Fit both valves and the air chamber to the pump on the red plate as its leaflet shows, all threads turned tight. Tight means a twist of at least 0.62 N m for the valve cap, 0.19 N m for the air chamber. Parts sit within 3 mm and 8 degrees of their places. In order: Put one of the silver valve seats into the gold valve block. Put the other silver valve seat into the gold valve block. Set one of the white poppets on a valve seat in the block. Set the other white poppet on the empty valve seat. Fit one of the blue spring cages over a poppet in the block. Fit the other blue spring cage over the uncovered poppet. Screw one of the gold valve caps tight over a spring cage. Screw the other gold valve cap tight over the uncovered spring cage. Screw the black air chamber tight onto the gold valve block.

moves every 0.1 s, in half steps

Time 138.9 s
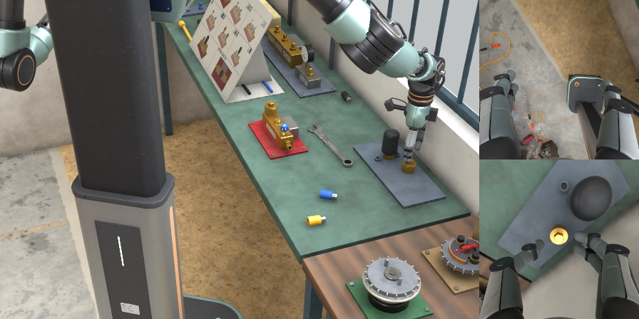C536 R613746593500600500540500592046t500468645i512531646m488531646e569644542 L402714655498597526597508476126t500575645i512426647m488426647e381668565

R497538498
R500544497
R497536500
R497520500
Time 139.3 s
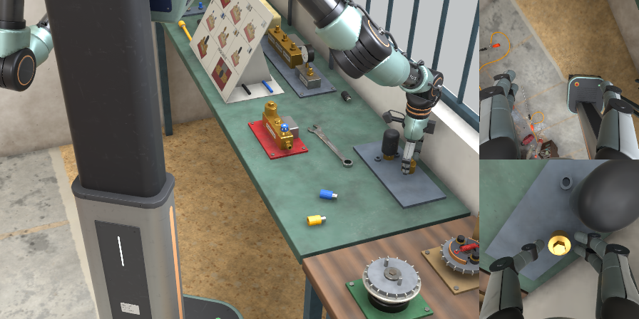C536 R612755593499600500540500592046t500468645i512531646m488531646e565650548 L402714655498597526597508476126t500575645i512426647m488426647e381668565

hold
hold
hold
R498498499t500503500i500496500m500496500
Rt500504500m500495500
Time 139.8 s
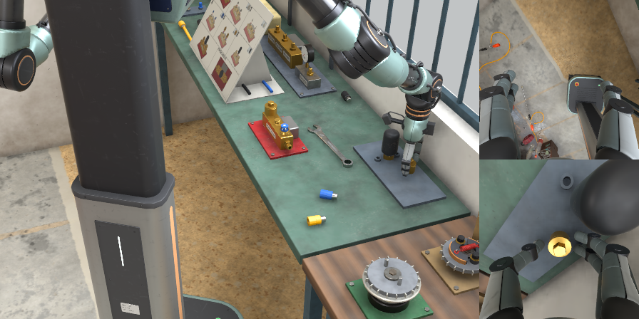C536 R612755593500600500539500592046t500468645i512531646m488531646e564651549 L402714655498597526597508476126t500575645i512426647m488426647e381668565

Rt500504500i500495500
Rt500504500i500496500m500495500
Rt500504500i500496500m500495500
Rt500504500i500496500m500495500
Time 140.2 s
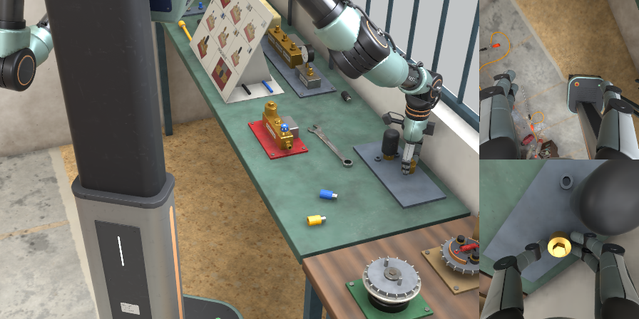C536 R612755593500600500540500592033t500474645i512525646m488524646e564651549 L402714655498597526597508476126t500575645i512426647m488426647e381668565

Rt500504500i500496500m500495500
Rt500499500i500496500m500500501
Ri500496500m500501500
Ri500496500
Ri500496500m500500499
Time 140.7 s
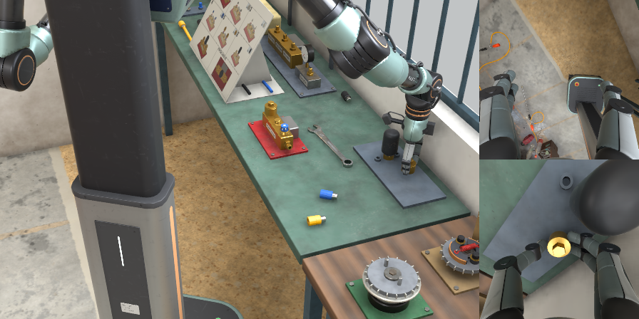C536 R612755593500600500540500592031t500474645i512521646m488523647e564651549 L402714655498597526597508476126t500575645i512426647m488426647e381668565

Rt500503499i500498499m500496499
Rt500508498i500496498m500493498
hold
Rt500508498i500495498m500494498
Rt500508498i500494498m500493498
Rt500510497i500493498m500492498
hold
Ri500493498m500491498
R498494499t500510497
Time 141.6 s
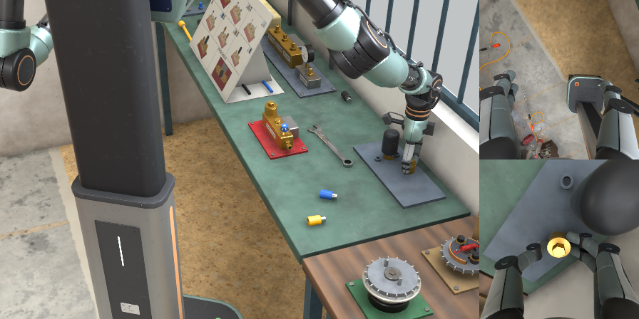C536 R612755593500600500540500592027t500476645i512519646m488521646e564651549 L402714655498597526597508476126t500575645i512426647m488426647e381668565

R498486499
R498474499
R498456499
R497440498
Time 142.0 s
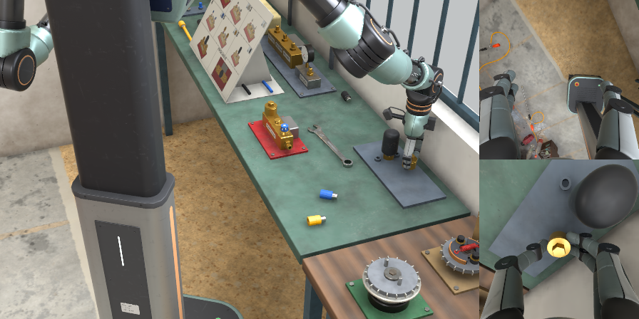C536 R613750593500600500540500592027t500476645i512519646m488521646e567648545 L402714655498597526597508476126t500575645i512426647m488426647e381668565

R500420497t500512497i500492498m500490497
R496408499500498500500t500514496i500491498m500489497
R476414509500478500500t500515495i500490497m500488496
R451426518500458500500m500487496
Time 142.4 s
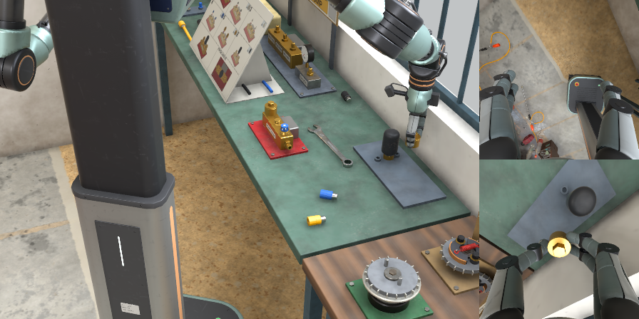C536 R612735593501600500537500593026t500476645i512519646m488521646e576631536 L402714655498597526597508476126t500575645i512426647m488426647e381668565

R425456526499450502500i500489496
R406484534500448503500
R402496536502450501500
R401496535500448500500
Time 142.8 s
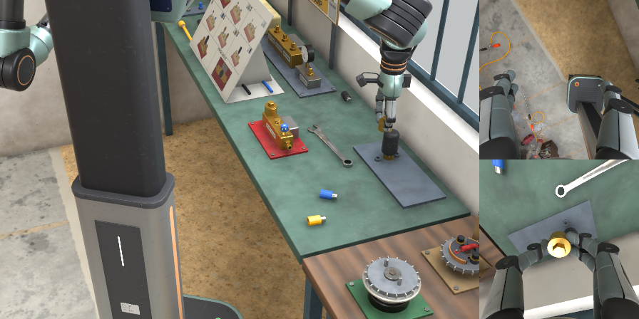C536 R593727601500600500496500600026t500476645i512518646m488521646e577628534 L402714655498597526597508476126t500575645i512426647m488426647e381668565

R401496535500448500500
R403498535500450500500
R399498537502448501500
R401498538500448503500
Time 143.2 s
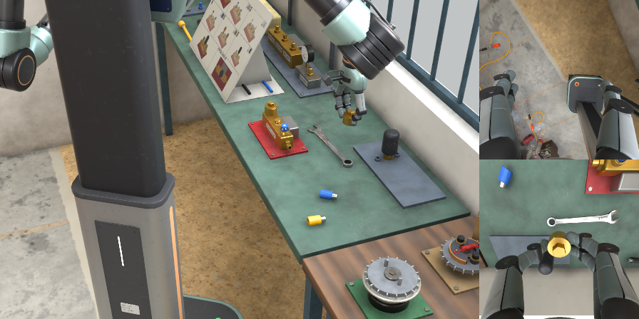C536 R574727607500600500462500593026t500476645i512518646m488520646e565644533 L402714655498597526597508476126t500575645i512426647m488426647e381668565

R402498536500450500500
R399498537500450500500
R403496535500450500500
R403498535500448500500
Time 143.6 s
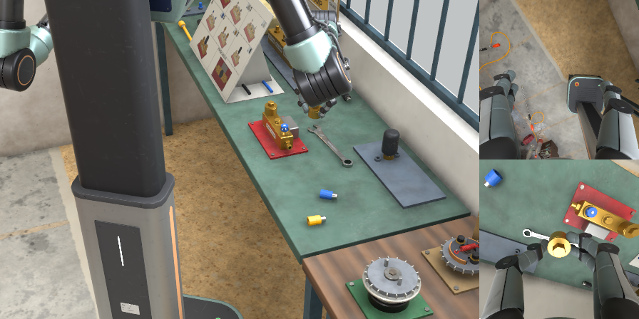C536 R553727615499600500430499571026t500476645i512518646m488520646e543662537 L402714655498597526597508476126t500575645i512426647m488426647e381668565

R414508530500448500500
R428520526500450500500
R454530515500456500500
R478534506500464500500
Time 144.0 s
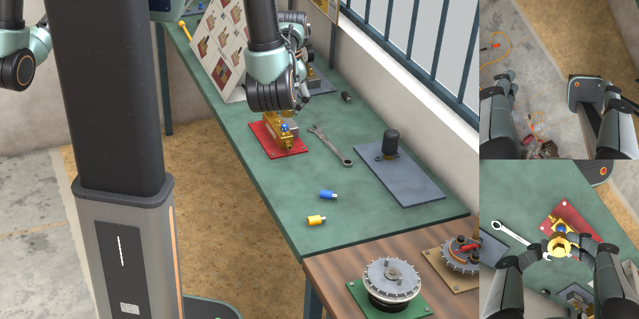C536 R535730622499600500409499541026t500477645i512518646m488521646e521671544 L402714655498597526597508476126t500575645i512426647m488426647e381668565

R493524502500478500500
R501508498501492498500
R501500498
hold
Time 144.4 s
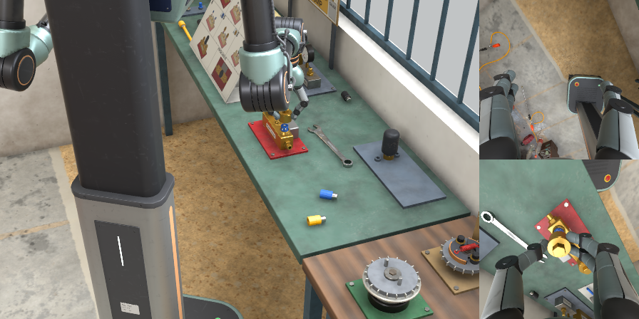C536 R534735622500600500404500527026t500476645i512518646m488520646e518671544 L402714655498597526597508476126t500575645i512426647m488426647e381668565

hold
hold
Ri500490497m500487495
hold
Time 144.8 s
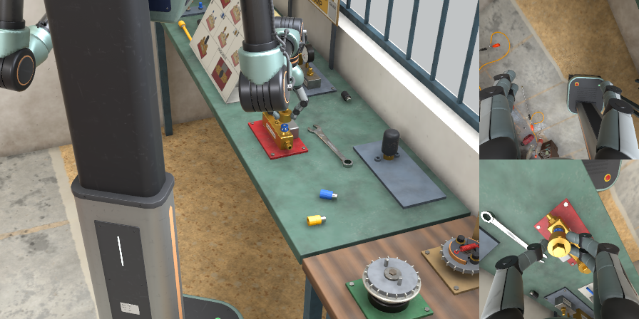C536 R534735622500600500404500527026t500476645i512518646m488520646e518671544 L402714655498597526597508476126t500575645i512426647m488426647e381668565

hold
hold
R499508494
R499516494
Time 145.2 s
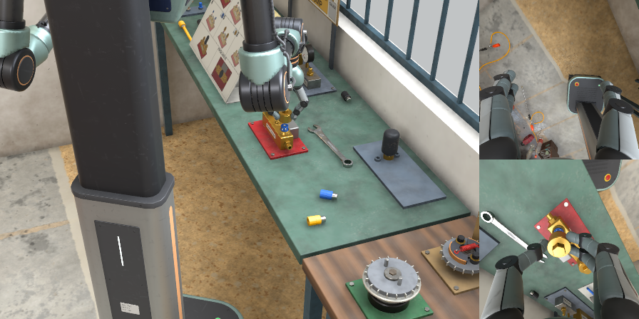C536 R534736622500600500404500528026t500476645i512518646m488520646e518671544 L402714655498597526597508476126t500575645i512426647m488426647e381668565

R499520494
R500518497
R498516499
R500514500
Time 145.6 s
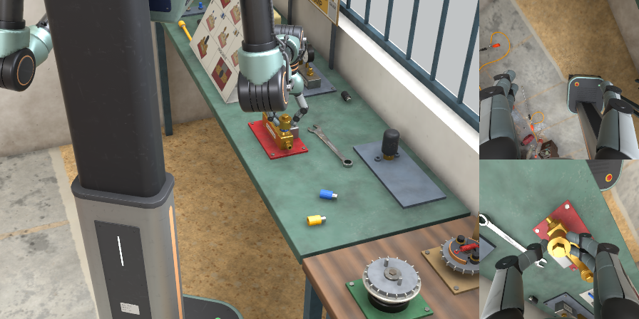C536 R534740621500600500404500527026t500476645i512518646m488520646e518671544 L402714655498597526597508476126t500575645i512426647m488426647e381668565

R500510500
R500508500
R500506497
R500504497
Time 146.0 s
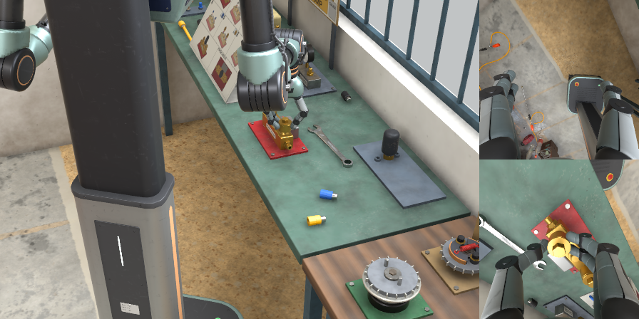C536 R534742622500600500404500528026t500476645i512518646m488520646e517671545 L402714655498597526597508476126t500575645i512426647m488426647e381668565

R500504497
R500502500
hold
hold
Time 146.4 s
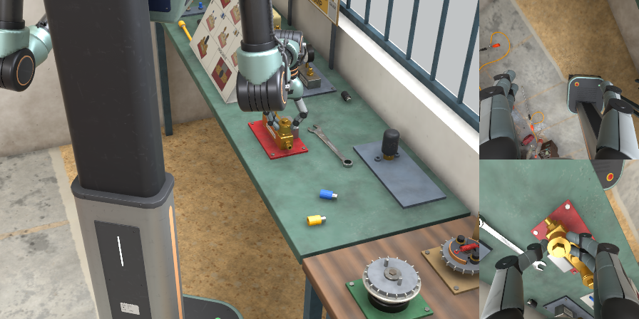C536 R534743621500600500404500527026t500476645i512519646m488520646e517671545 L402714655498597526597508476126t500575645i512426647m488426647e381668565

R500502500500544500500t500520492i500486495m500483493
R500502500500588500500t500521492i500485495m500482493
R501500498500606500500
R501500498500606500500t500522491i500485495m500481493
